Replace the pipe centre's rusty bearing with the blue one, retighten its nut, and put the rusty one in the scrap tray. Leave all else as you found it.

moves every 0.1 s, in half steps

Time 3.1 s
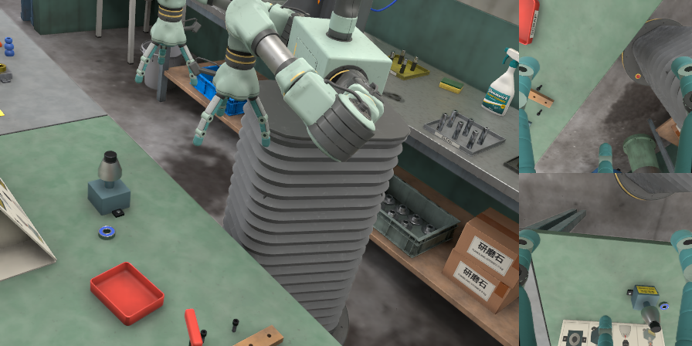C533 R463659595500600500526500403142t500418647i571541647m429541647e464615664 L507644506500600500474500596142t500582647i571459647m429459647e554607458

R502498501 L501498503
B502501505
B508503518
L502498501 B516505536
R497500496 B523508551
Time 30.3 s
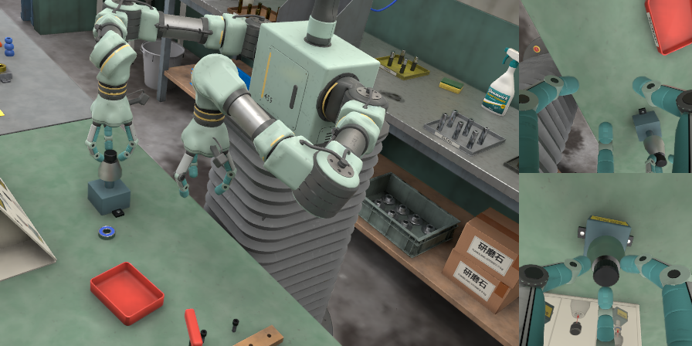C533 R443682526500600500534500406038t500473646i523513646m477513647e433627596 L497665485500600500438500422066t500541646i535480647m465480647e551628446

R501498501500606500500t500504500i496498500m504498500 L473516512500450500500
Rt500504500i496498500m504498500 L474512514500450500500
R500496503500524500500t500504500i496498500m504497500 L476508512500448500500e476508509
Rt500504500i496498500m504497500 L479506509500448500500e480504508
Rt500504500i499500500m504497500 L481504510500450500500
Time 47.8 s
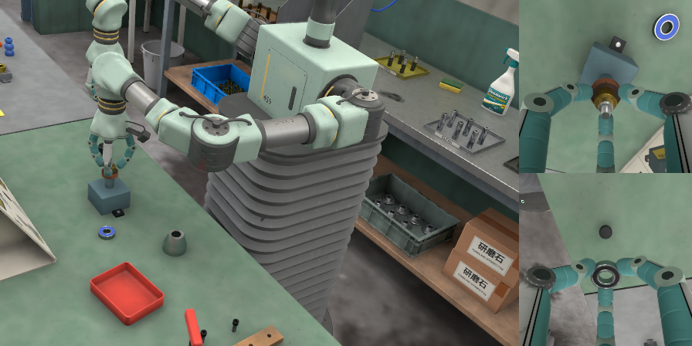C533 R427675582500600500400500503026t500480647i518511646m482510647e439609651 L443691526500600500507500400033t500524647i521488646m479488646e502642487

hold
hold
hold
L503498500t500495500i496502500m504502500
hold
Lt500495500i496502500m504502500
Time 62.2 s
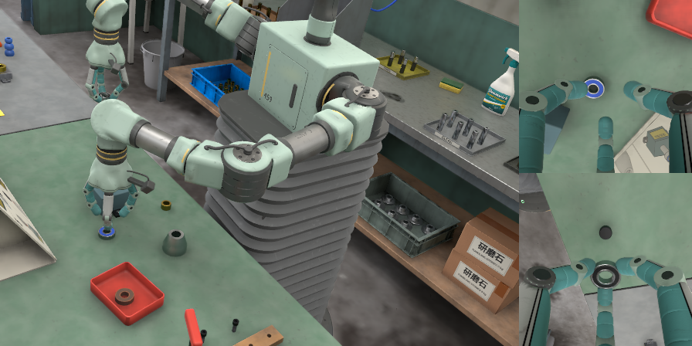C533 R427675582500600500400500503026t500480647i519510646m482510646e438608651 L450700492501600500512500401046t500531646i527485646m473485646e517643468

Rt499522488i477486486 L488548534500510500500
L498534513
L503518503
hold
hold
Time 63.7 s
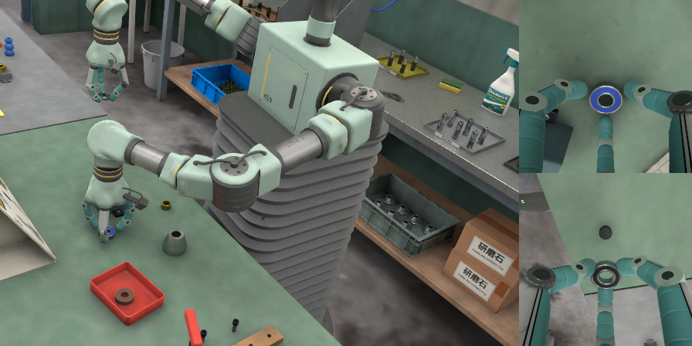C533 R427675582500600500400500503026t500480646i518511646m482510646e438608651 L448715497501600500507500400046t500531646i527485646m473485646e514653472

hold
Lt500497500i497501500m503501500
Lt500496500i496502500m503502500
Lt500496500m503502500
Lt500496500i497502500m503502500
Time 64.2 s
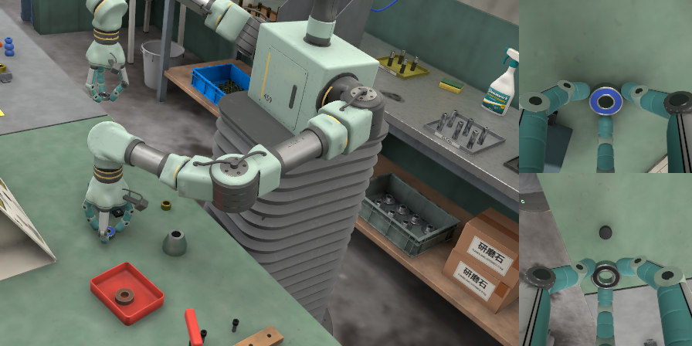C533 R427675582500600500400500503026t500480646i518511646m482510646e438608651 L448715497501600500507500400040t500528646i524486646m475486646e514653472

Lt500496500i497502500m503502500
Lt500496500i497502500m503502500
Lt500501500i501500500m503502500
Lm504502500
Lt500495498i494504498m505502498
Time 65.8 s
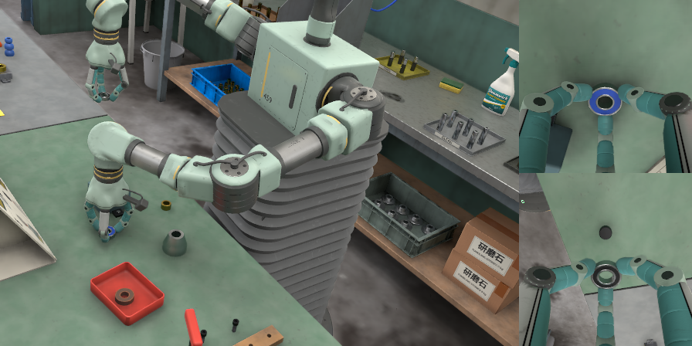C533 R427675582500600500400500503026t500480646i519511646m482510646e438608651 L449715497501600500507500400031t500524646i521488646m480488645e514653472

hold
L503480500
L503462500
L503432503
L501406507
L498388521
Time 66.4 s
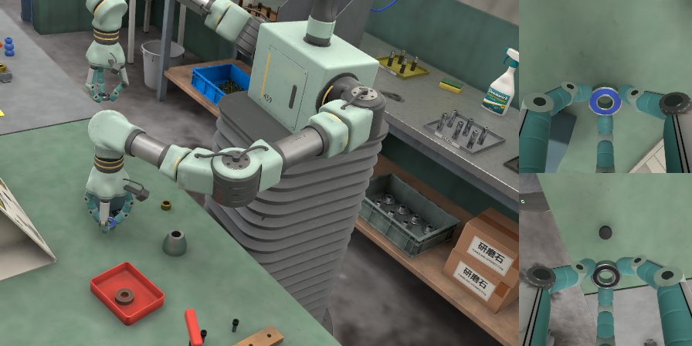C533 R427675582500600500400500503026t500480646i519511646m482510646e438608651 L448707497501600500507500400031t500524646i521488646m480488645e514647471

L496382537t500485493i480511490m517510491
L493386559t500483492i478512488m519511490
L490392573t500481491i476513486m521513488
L487404590t500481491i475514485m523513487
L485420597
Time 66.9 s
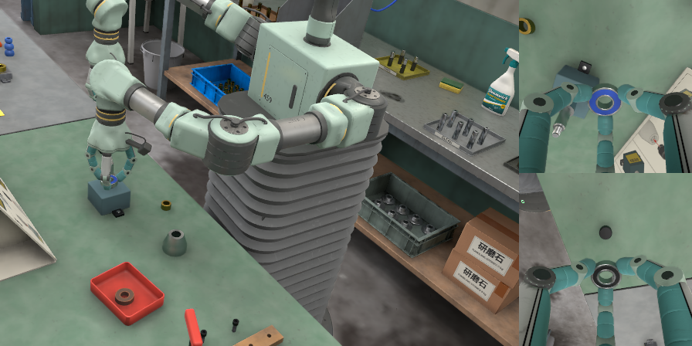C533 R427675582500600500400500503026t500480646i519511646m482510646e438608651 L446685509501600500507500400031t500523646i520487646m480488645e508633476

L484444599
L487470590
L492500563501500501500
L496520537
L501524516
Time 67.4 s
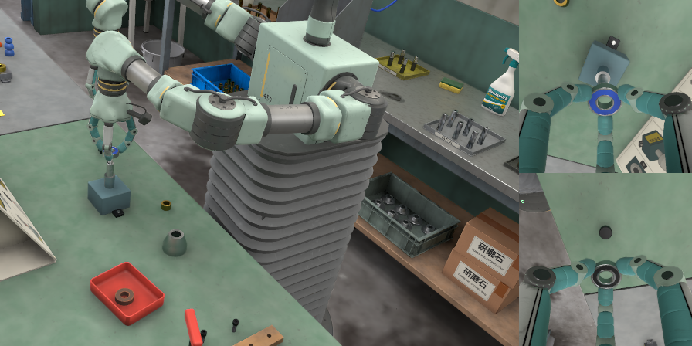C533 R427675582500600500400500503026t500480646i519511646m482510646e438608651 L443680525500600500507500400031t500523646i520487646m480488645e502629487

L503514506
hold
hold
hold
L503506500t500477488i471517481m527516483
L503516500t500476487i470517480m528516482
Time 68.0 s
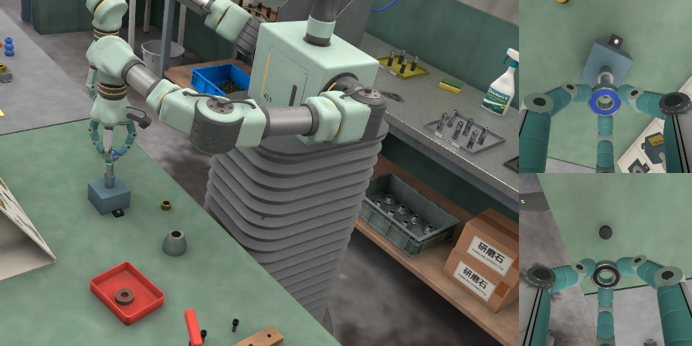C533 R427675582500600500400500503026t500480646i519511646m482510646e438608651 L443682526500600500507500400031t500523646i520488646m480488645e502631487

L501518499
L501514499
L503512500i470518480m528517482
L503512500
L504512502
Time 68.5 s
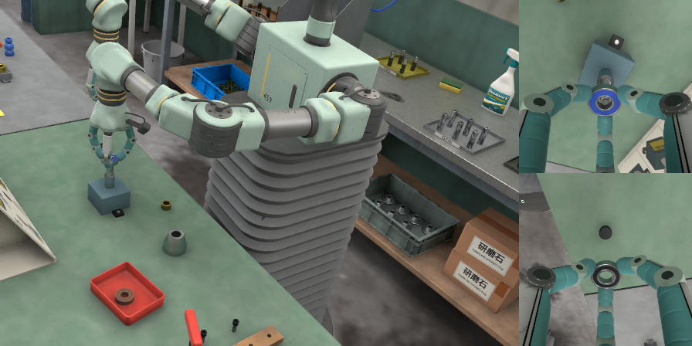C533 R427675582500600500400500503026t500480646i519511646m482510646e438608651 L443686526500600500507500400030t500522645i520487646m480488645e501634487

L504512499
Rt499521489i477486486 L504518499
L503526500
L501530501
L503526500e498528504
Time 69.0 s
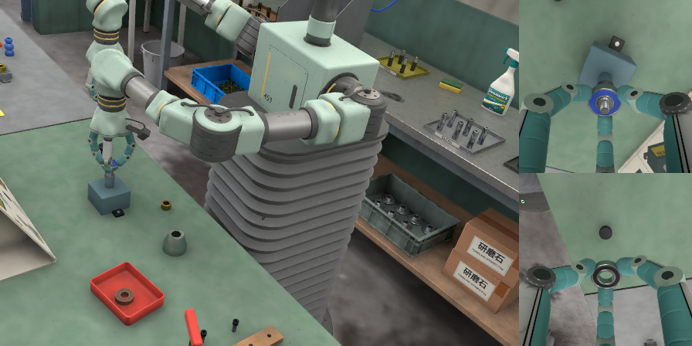C533 R427675582500600500400500503026t500480646i519511646m482510646e438608651 L443690526500600500507500400030t500522645i520487646m481488645e502636487

L503526500
L503526500
L503532500
L503538500
hold
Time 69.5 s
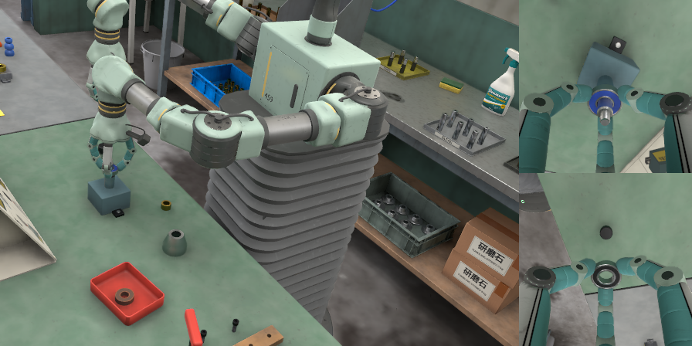C533 R427675582500600500400500503026t500480646i519511646m482510646e438608651 L443693526500600500507500400030t500523645i520488645m481488645e502640487

L503524500
hold
hold
hold
L503518500t500473486i467520477m531518478
L503522500t500471484i465521474m534520475
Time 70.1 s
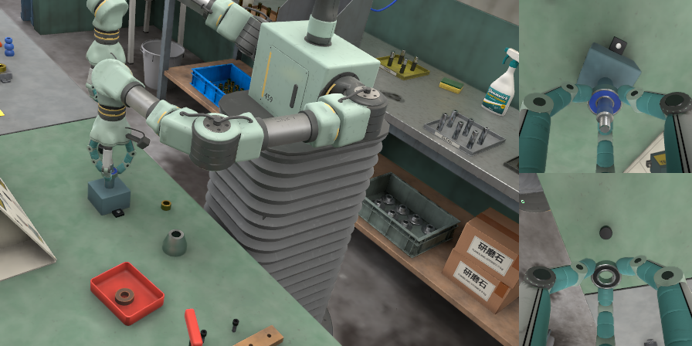C533 R427675582500600500400500503026t500480646i519511646m482510646e438608651 L443695526500600500507500400030t500523645i520488645m481488645e502641487

Lt500470483i464521473m534520474
L503520500
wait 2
L503508500
L503498500t500477488i471517482m527516483
L503496500t500492497i489506496m510506496
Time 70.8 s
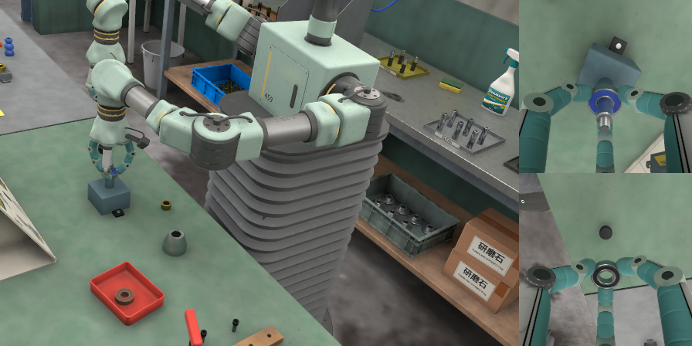C533 R427675582500600500400500503026t500480646i519511646m482510646e438608651 L443695526500600500507500400030t500523645i521488645m481488645e502641487

L503494500t500501500i500500501m499500500
Lt500502500i501499500m498499500
Lt500503500i502499500m498499500
L503494500i502498500m498499500
L503490500t500502500i502499500m498499500
L504468499
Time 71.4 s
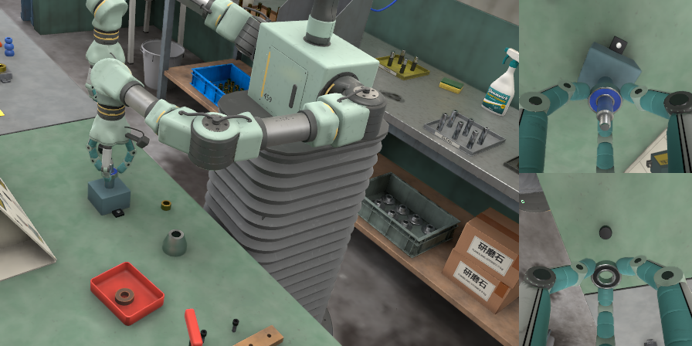C533 R427675582500600500400500503026t500480646i519511646m482510646e438608651 L443694526500600500507500400038t500527646i524486646m478487645e502640487

Rt499521490 L504444499t500498501i497502500m501501501
L504418499t500498500i495502499m503502500
L511406500t500488496i483510493m515509494
L538422505t500497499i497502499m503502499
L571450507t500488496i487508494m513508494
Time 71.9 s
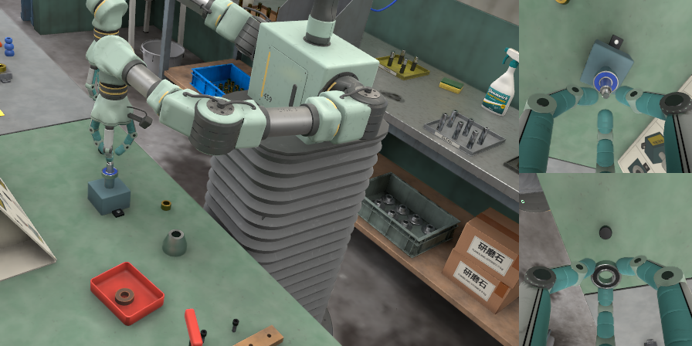C533 R427675582500600500400500503026t500480646i519511646m482510646e438608651 L443682526500600500507500400022t500521644i515491643m485491643e502630486

L602494511t500505503i508496504m493496504
L620528510i507496504
L627558511e541570444
L621576511e539584454
L606596512
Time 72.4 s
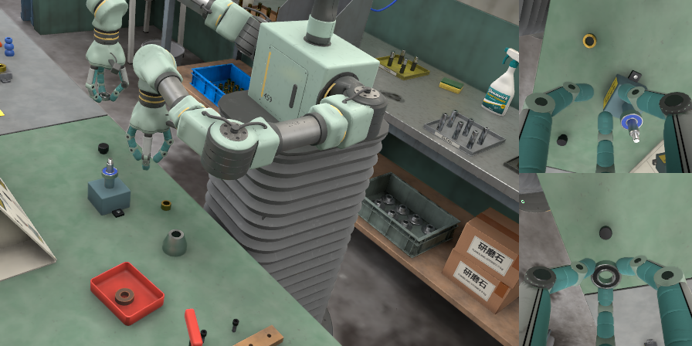C533 R427675582500600500400500503026t500480646i519511646m482510646e438608651 L466685528500600500507500400032t500524647i521488647m480488646e510638474

L586606509
L559602507
L534584504m499500500
L516554502
hold
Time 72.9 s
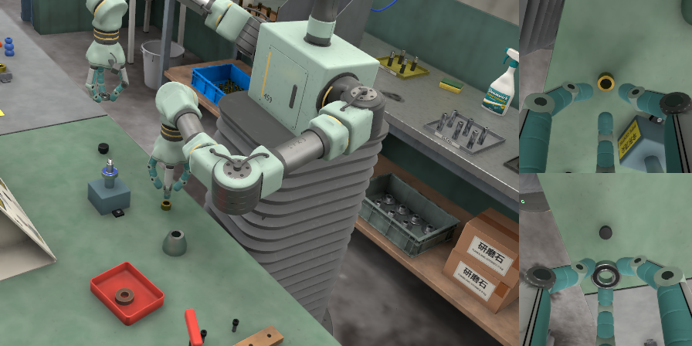C533 R427675582500600500400500503026t500480646i519511646m482510646e438608651 L478703530500600500507500400033t500525647i521488647m479488647e516654471

hold
hold
hold
L503514497
Rt499521489m524483483 L503528497
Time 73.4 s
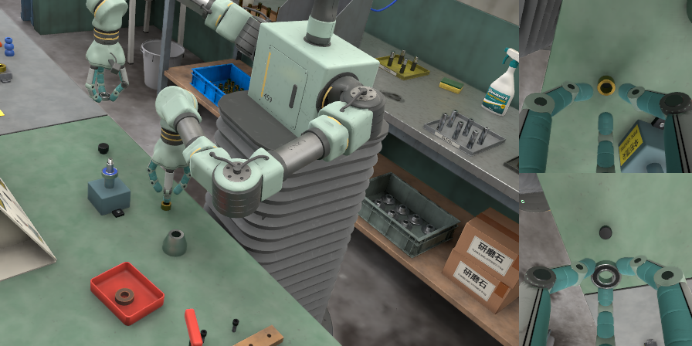C533 R427675582500600500400500503026t500480646i519511646m482510646e438608651 L478707529500600500507500400033t500525647i521488647m478488647e516655471

L503540497
L501540499
L501534499
L503526500
L503514500
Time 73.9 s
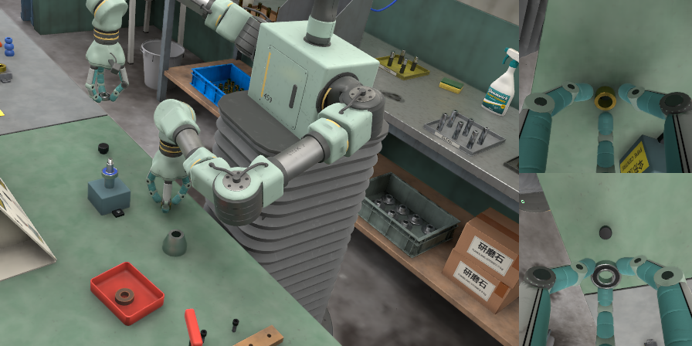C533 R427675582500600500400500503026t500480646i519511646m482510646e438608651 L478714529500600500507500400033t500525647i521488647m478488647e517660471

hold
hold
Lt500495500i496502500m504502500
Li495502500
Lt500495500i495503500m504502500
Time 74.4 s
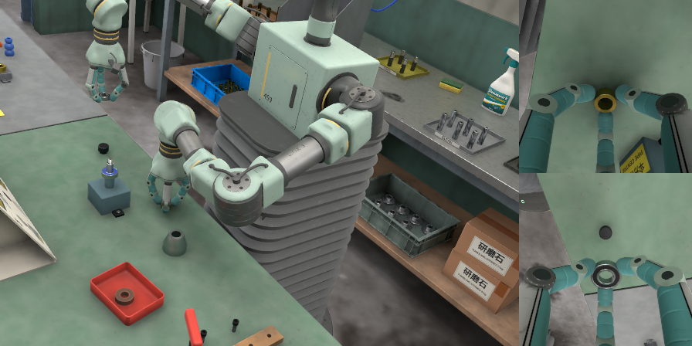C533 R427675582500600500400500503026t500480646i519511646m482510646e438608651 L478715529500600500507500400026t500521647i518490647m481489647e518661472

Lt500495500i495503500m505502500
Lt500495500i495503500m504502500
Lt500499500i499501500m505503500
Lt500496498i494504497m505503497
Lt500490495i486508492m513508493
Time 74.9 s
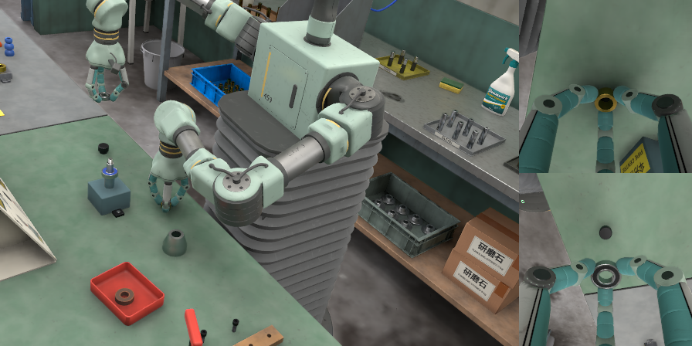C533 R427675582500600500400500503026t500480646i519511646m482510646e438608651 L478715529500600500507500400020t500518647i516491647m484491647e518660472

Lt500483491i479512487m519511488
Lt500483491i479512487m519511488
Lt500484492
hold
hold
L503480500
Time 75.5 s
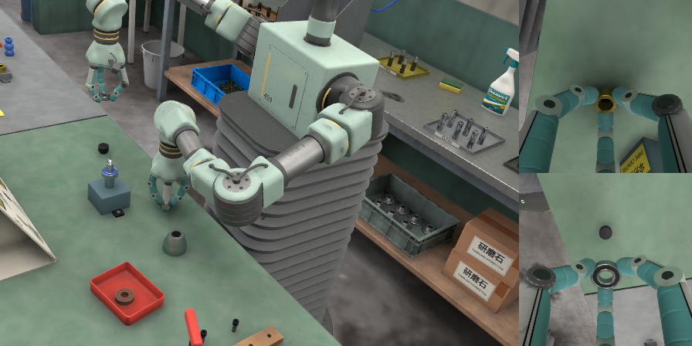C533 R427675582500600500400500503026t500480646i519511646m482510646e438608651 L478715529500600500507500400018t500517646i514492646m485491646e518661472

L501460499
L499426499
L490400498
Rt499521489m524483484 L473384498
L452378496
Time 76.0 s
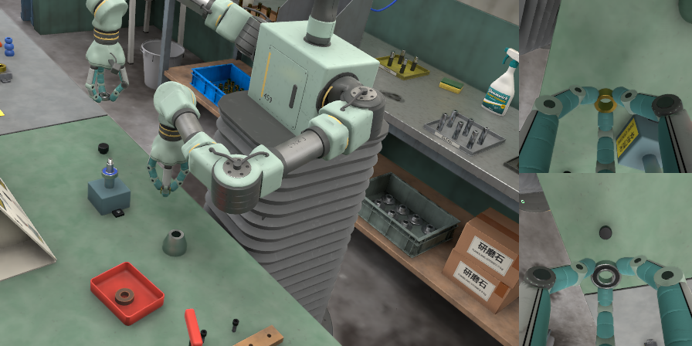C533 R427675582500600500400500503026t500480646i519511646m482510646e438608651 L476701529500600500507500400018t500517646i514492646m485491646e515651471

L429386493
L414394491
L400410488
L391424488
L391448488
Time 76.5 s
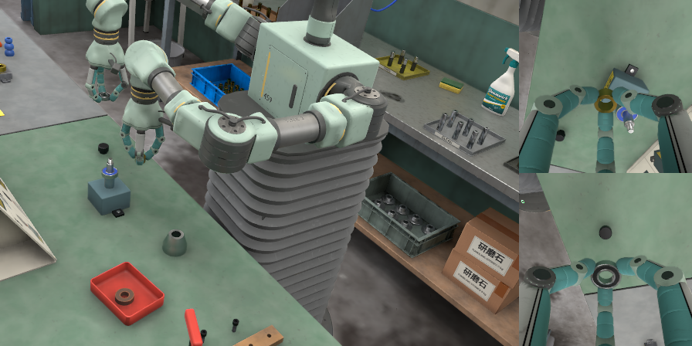C533 R427675582500600500400500503026t500480646i519511646m482510646e438608651 L460682528501600500507500400018t500517646i514492646m485491646e507633478

L401474489
L428504491
L458526493
L483526497
hold
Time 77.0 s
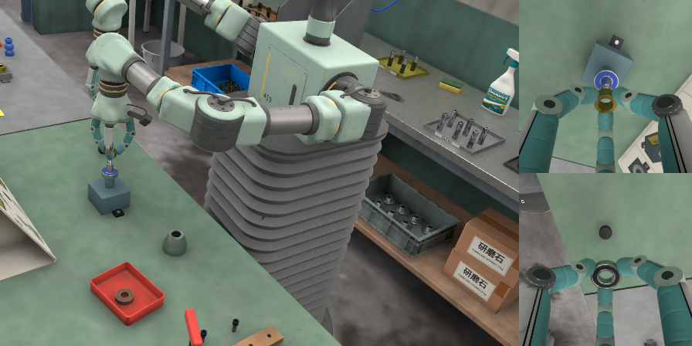C533 R427675582500600500400500503026t500480646i519511646m482510646e438608651 L443681526501600500507500400018t500517646i514492646m485491646e502630487

hold
hold
hold
L503506500
L503516500
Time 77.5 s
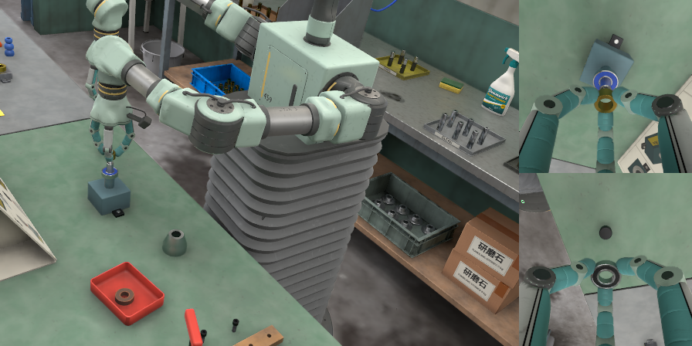C533 R427675582500600500400500503026t500480646i519511646m482510646e438608651 L443682526500600500507500400018t500517646i514492646m485491646e502631487

L503518500
L503514500
L504512499i481513487m520510488
L504512499
L504512499
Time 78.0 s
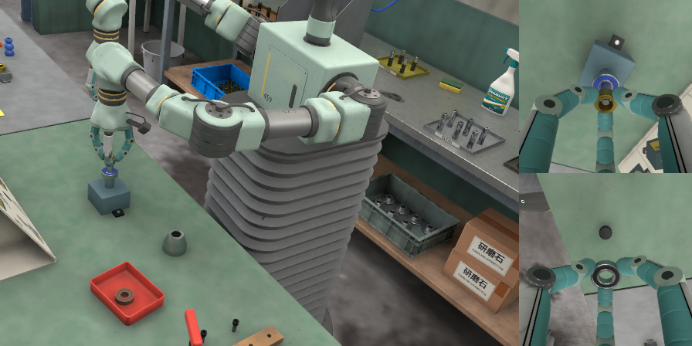C533 R427675582500600500400500503026t500480646i519511646m482510646e438608651 L443686526500600500507500400018t500517646i515492646m485491646e502634487

L503512500
L503516500
L503520500e497526506
Rt499521489i477485485m524484485 L503522500
L503522500
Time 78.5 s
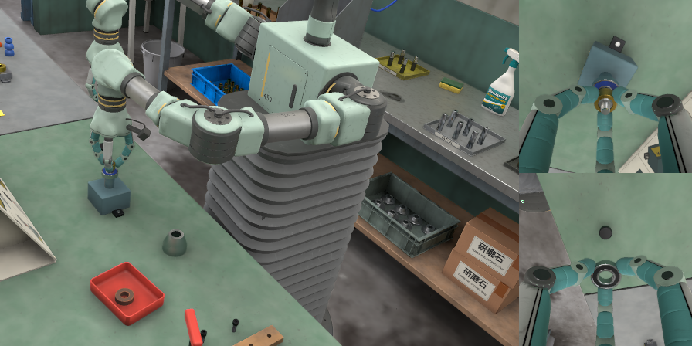C533 R427675582500600500400500503026t500480646i519511646m482510646e438608651 L443690526500600500507500400018t500517646i515492646m486491646e502637487

L503514500m518511489
hold
hold
hold
L503500500t500488494i484509491m514508492
L503496500t500496499i494503498m505503498
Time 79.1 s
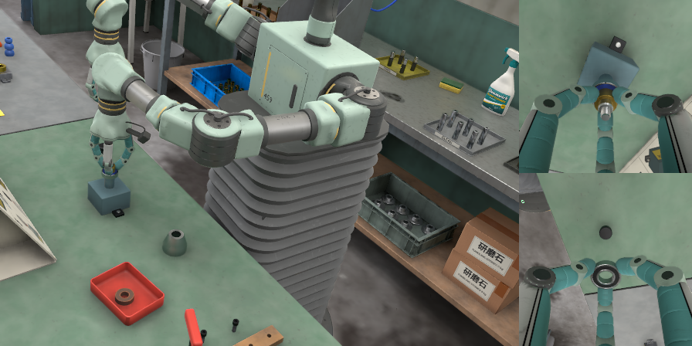C533 R427675582500600500400500503026t500480646i519510646m482510646e438608651 L443691526500600500507500400018t500517646i515492646m485491646e502639487

Lt500501500i501500500m499500500
L503496500t500502500i502499500m498499500
L503496500t500503500i502499500m497498500
L503490500t500499500i499500500m501500500
L503470500t500504500i504498500m497498500
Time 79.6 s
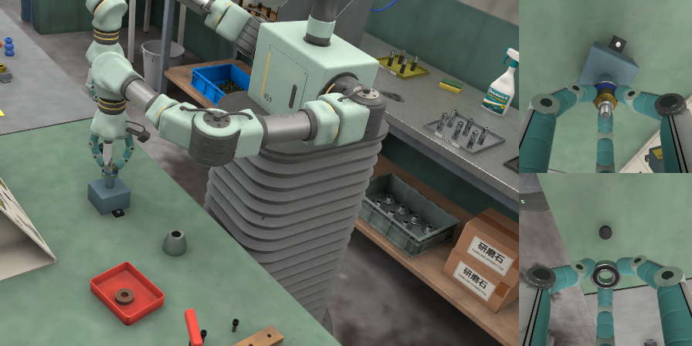C533 R427675582500600500400500503026t500480646i519510646m482510646e438608651 L443690526500600500507500400024t500520647i517491647m483490646e502638487

L504446499t500512500i511493500m489494500
L509428495t500519500i517490500m483491501
R504496496 L519424488i514491500
R510494479500492500500 L546440470m491495500
R516490456500484500500 L575464448
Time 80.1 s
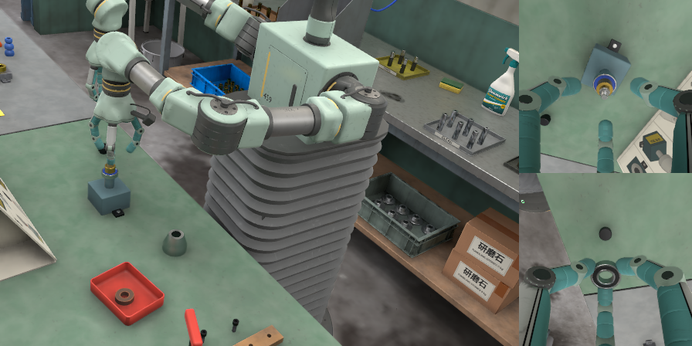C533 R427675580500600500400500501026t500480646i519510646m482510646e438608650 L447678523500600500507500400061t500539647i534481647m467481647e503630484

R526486426500478500500 L599490427t500501500
R533482399500476500500 L612510417
R538482381500476500500 L616526416
R541484375500476500500 L618538418
R539490374500476500500 L615548420
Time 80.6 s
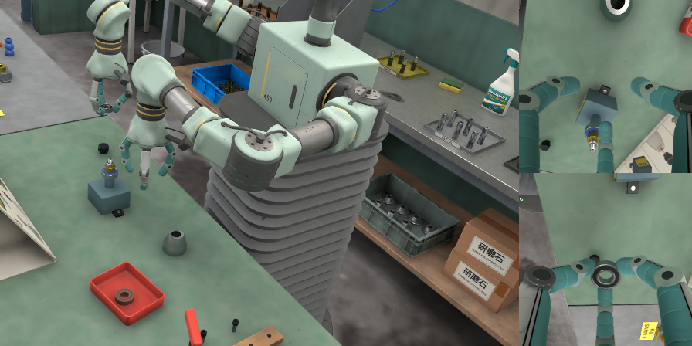C533 R433672559500600501401500485026t500480646i519510646m482510646e435604632 L469682507500600500507500400063t500539647i534480647m466480647e520633464

R542494374500476500500 L609558423
R541500372499476501500 L602570427
R542508374499474501500 L590580435e593560450
R539520379497474500500 L567580455e571562468
R535534395499476499500 L542572474
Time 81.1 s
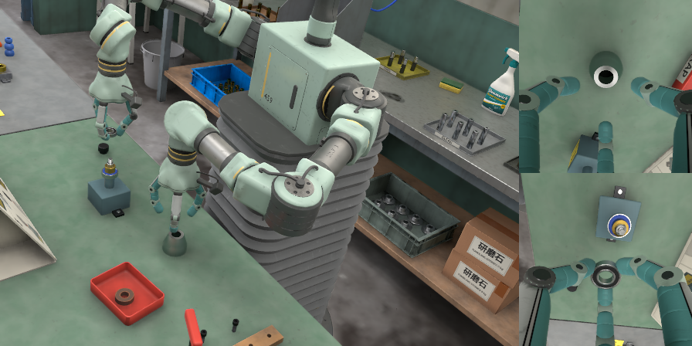C533 R441674533500600500405500467026t500480646i519510646m482510646e436604605 L487697494500600501507501400063t500539647i534480647m466480647e540644450

R524546424499476499500 L519548490
R515548458499476501500 L507524499
R507536485
hold
hold
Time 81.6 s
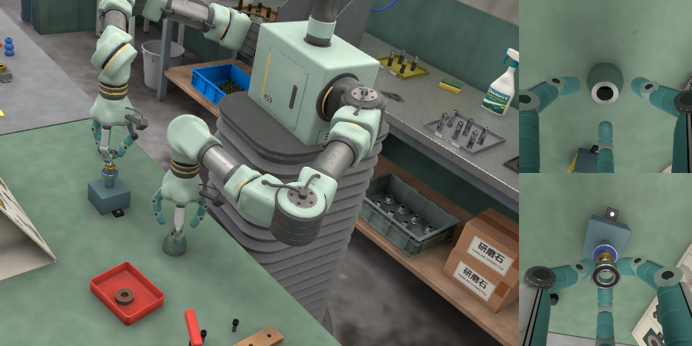C533 R444682525500600500410500456026t500480646i519510646m482510646e437609595 L488702493500600500507500400063t500539647i534480647m466480647e543648450

hold
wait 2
R500498503
R498498504 L500496503
R497498506 L498496504
hold
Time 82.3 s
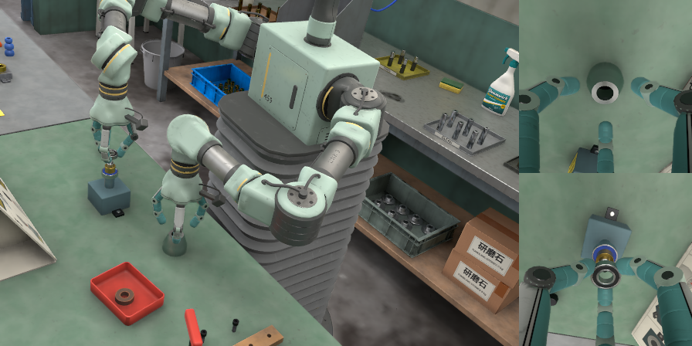C533 R443682526500600500410500456026t500480646i519510646m482510646e437609595 L488702493500600500507500400063t500539647i534480647m466480647e543648450

hold
hold
hold
R503508503 L501518501
R503516503 L500538503
R503522503 L500558503
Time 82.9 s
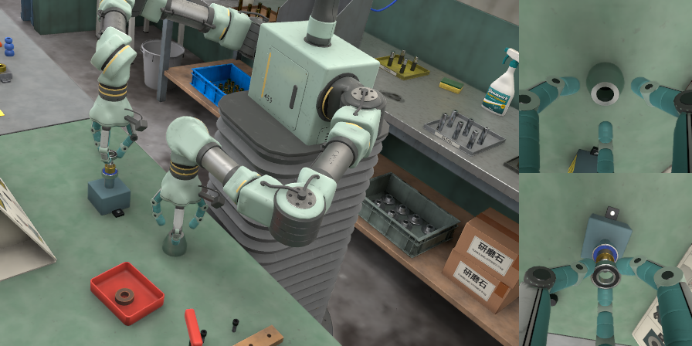C533 R443683526500600500410500456026t500480646i519510646m482510646e437610595 L488703493500600500507500400063t500539647i534480647m466480647e543650450

R501520504 L501564501
R503518503 L501554501
R503516503 L503538503t500495500i496502500m504502500
R503514503t499521489i477486486 L503520503i495502500
R501512501t499521489 Lt500495500i495503500m504502500
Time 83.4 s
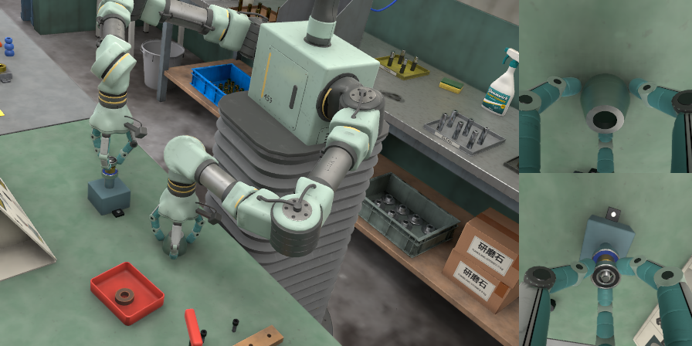C533 R443687526500600500410500456026t500479646i518510646m482510646e436613595 L488714493500600501507501400057t500536647i532482647m468482647e544656451

R501516501t499522489m524484485 Lt500494500i495503500m504502500
R500524500t499522489 Lt500499500i495503500m504502500
R500524503t499522489i478486487m524485485 Li499500500m504503500
R500522503501498499500t499522489i479486487 Lt500494498i494504498m506504498
Ri477486486m526487484 Lt500485495i484509493m515509494
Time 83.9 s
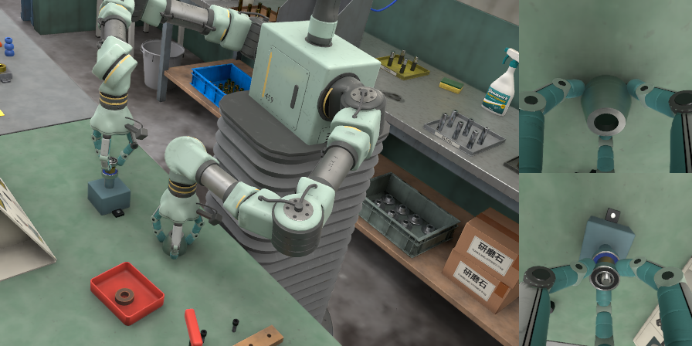C533 R443688526499600499410499456025t500479647i517510645m481509646e436613595 L488715493500600500507500400052t500535647i529483647m471483647e544657451

Lt500478492i475515488m524514489
Lt500477491i474515487m526515487
Lt500478492
R498512504
R498498504 Lt500479492m525514488
R500492503 L499498501
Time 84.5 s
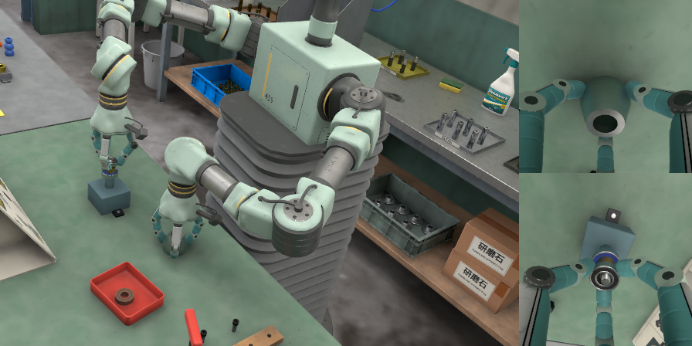C533 R443688526500600500410500456025t500479647i517511645m481509646e436613594 L488715493500600500507500400048t500532646i527484646m472484646e544657451

R499492501
R499496501
R500500500
R500506500
R500510500
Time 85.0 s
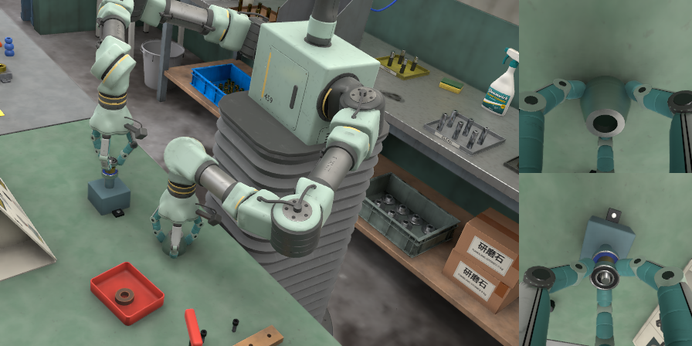C533 R443688526500600500410500456026t500479647i517510645m481509646e436613594 L488715493500600500507500400048t500532646i527484646m472484646e544657451

R499514501
R499520501
R499520501
R499520501
hold
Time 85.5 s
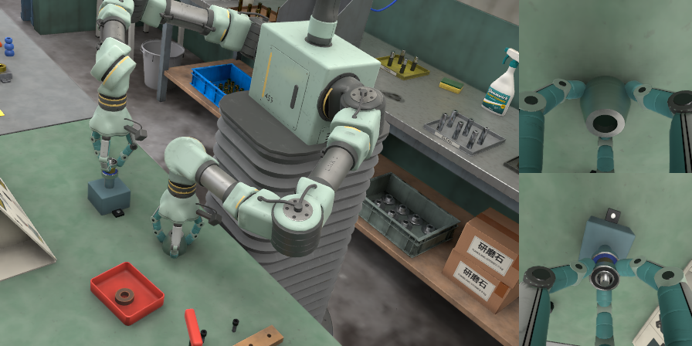C533 R443689526500600500410500456025t500479647i517510645m481509645e436614594 L488715493500600500507500400048t500532646i528484646m472484646e544657451

hold
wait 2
R500518503t500530482i468482477m535482475
R500522503t500532480i466480474m537480472
Ri465480473m538480471
hold
